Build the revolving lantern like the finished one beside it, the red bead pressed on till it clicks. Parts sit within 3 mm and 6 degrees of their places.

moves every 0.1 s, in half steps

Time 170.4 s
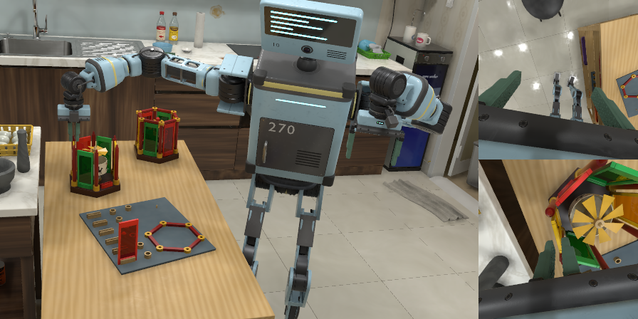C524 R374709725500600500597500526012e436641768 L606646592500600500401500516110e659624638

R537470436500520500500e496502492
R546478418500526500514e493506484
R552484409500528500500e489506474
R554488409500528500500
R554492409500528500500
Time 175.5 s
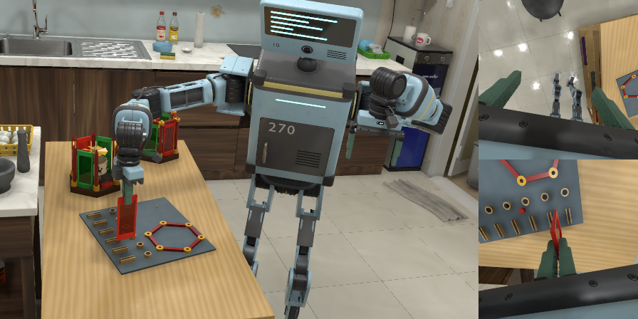C524 R438706617499600499556500417005e442657692 L606646592500600500401500516110e659624638

R470444584502496498500
R470450587502494498500
R470454587502494500500
R470456589500494500500
R470458589500494498500
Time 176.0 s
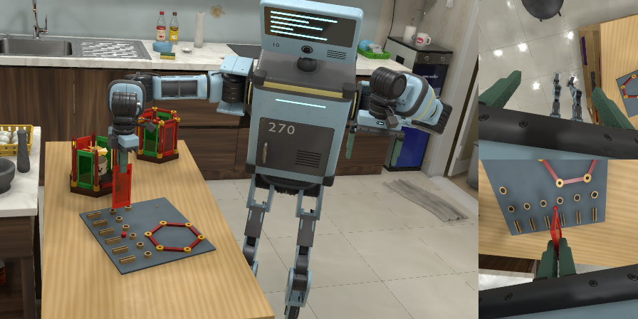C524 R430693641499600499560500420005e432651715 L606646592500600500401500516110e659624638

R468462594502494498500
R466462594502494500500
R466464592502494500500
R468466592500494500500
R468468594500496500500
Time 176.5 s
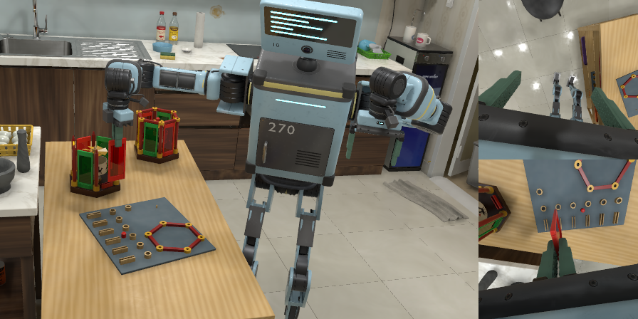C524 R422684664499600500564500423005e429646739 L606646592500600500401500516110e659624638

R468470596500496500500
R466470596502494498500e512492582
R466472596502494500500
R466474594500494500500
R466480596502494500500
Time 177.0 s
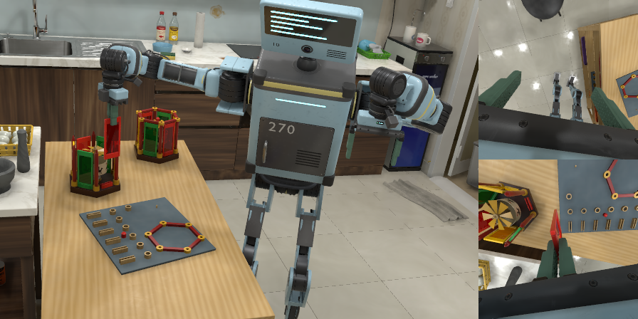C524 R414676691499600500568500427005e433643761 L606646592500600500401500516110e659624638

R467482598502494500500e534470579
R466486596500494500500e540452576
R470492589500494500500e541454566
R474500577500496500500
R480512551
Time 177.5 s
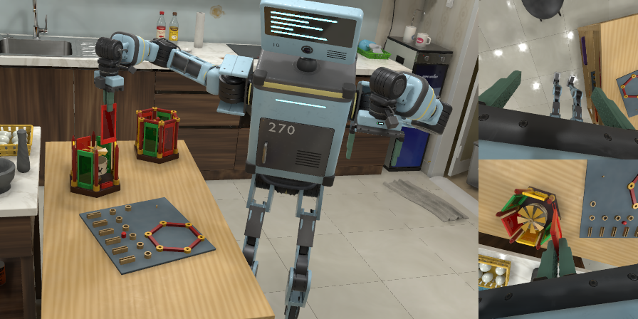C524 R405674717500600500572500430005e443635780 L606646592500600500401500516110e659625638

R489516527500498500500
R496512510
hold
hold
R498516498
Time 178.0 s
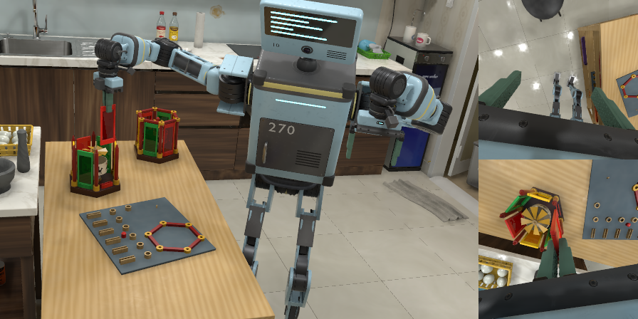C524 R404676719500600500572500431005e444634782 L606646592500600500401500516110e659625638

R498538496
R498564496498500502500
R500584498e502514508
R500594500e498516502
R500596500e496514496
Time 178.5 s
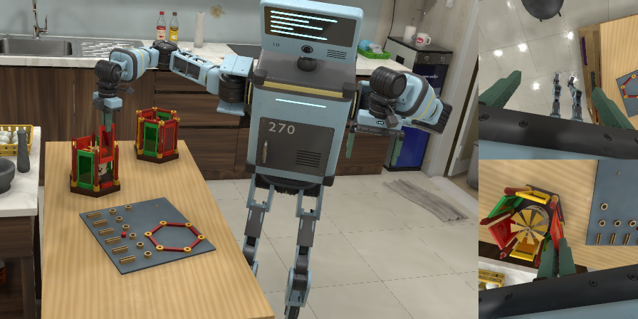C524 R404697718499600500572500431005e445637783 L606646592500600500401500516110e659624638

R500594500e494512492
R502582500e492510490
R500558500e494508492
R500538500500500500500
R500518500
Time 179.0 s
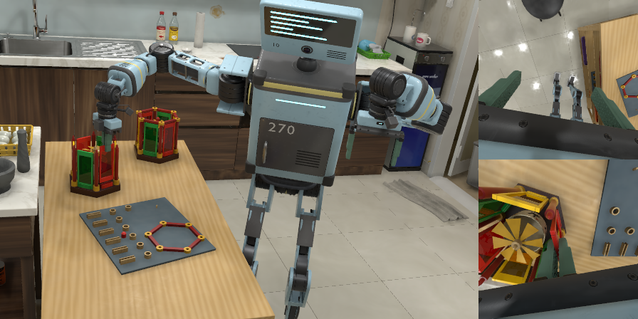C524 R404714718499600500572500431005e443639781 L606646592500600500401500516110e659625638

R500504500
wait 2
R500500500
R500504500
R500508502
R500508502
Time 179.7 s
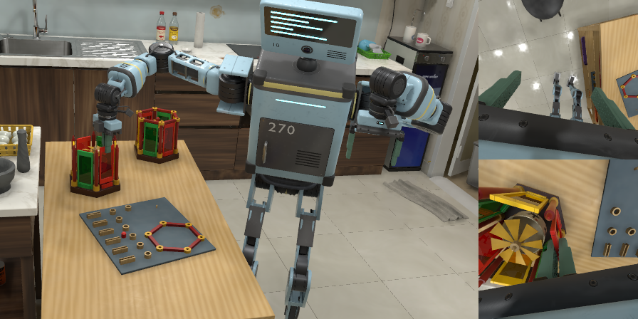C524 R404715718499600500572500431005e443639781 L606646592500600500401500516110e659624638

R500506500
R500508500
R500510500
R500512500
R500512500
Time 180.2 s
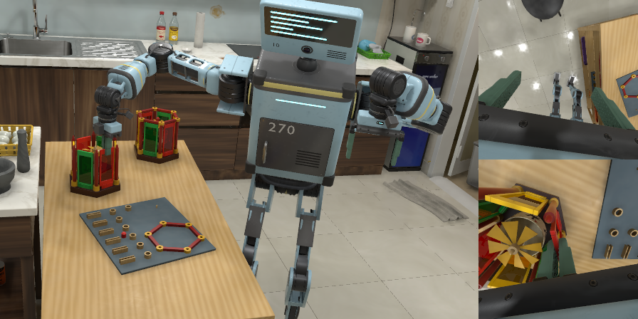C524 R404718718499600500572500431005e442640780 L606646592500600500401500516110e659624638

R500512500
R500510500
R500510500
R500508500
hold
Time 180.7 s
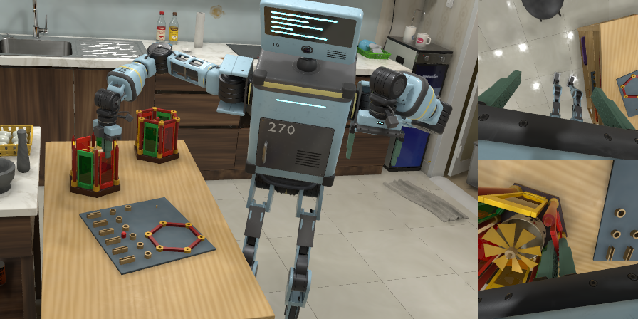C524 R404720718499600500572500431005e442640780 L606646592500600500401500516110e659624638

R500500500
hold
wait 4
R500500500500500500510
R500500500500500500507
hold
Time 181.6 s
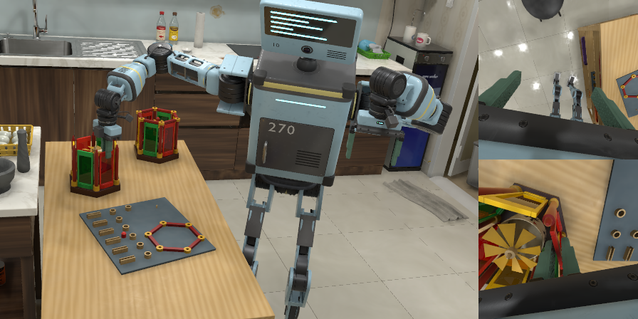C524 R404720718499600500572500431012e442640780 L606646592500600500401500516110e659624638

hold
R500492500
R500476500
R500460500
R502450498
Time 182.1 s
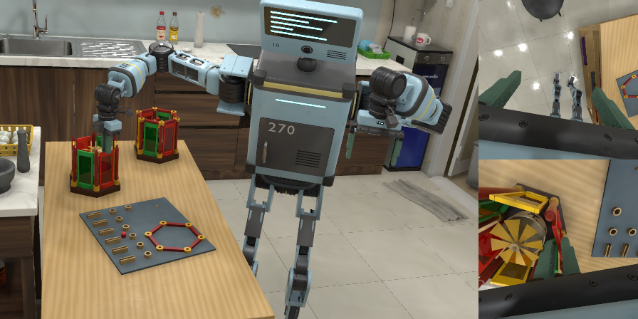C524 R404714718499600500572500431012e443639781 L606646592500600500401500516110e659624638

R509452488500494500500
R524468465500484500500
R539488442500474498500e483510475
R549504426500466498500e474516459
R552514421500462500518e472514451
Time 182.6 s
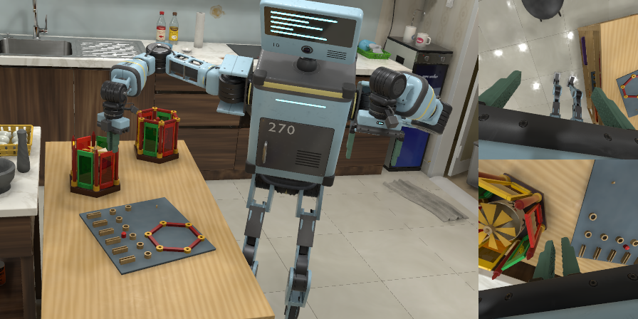C524 R412709707500600499584500445012e440639777 L606646592500600500401500516110e659625638

R554520421500462500500e471514445
R554524421500464500500
R554528421500464500500
R554530419500462500500
R554534419500462500500
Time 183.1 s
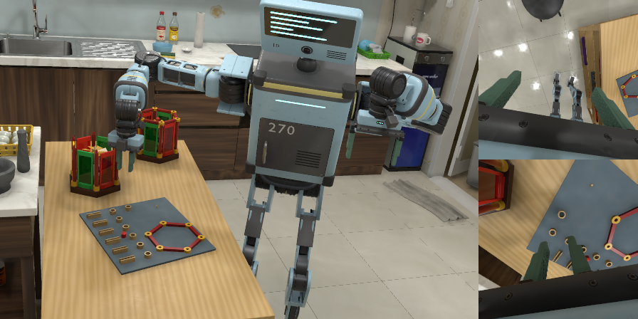C524 R426715685499600500598501478030e432644759 L606646592500600500401500516110e659625638

R554536421500462500500
R554536421500462500500
R554540421500462500500
R552542421498464500500
R554544421498464500500
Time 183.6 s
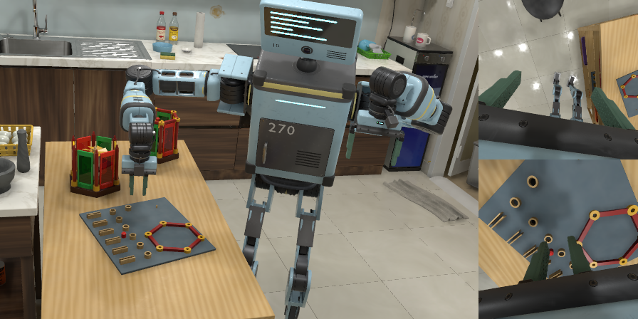C524 R442727661499600500599501517030e429652736 L606646592500600500401500516110e659625638

R554546421500462500500e508530408
R552548421500462500500
R552552421500464500500
R549560432500468500500
R539558442498472500500
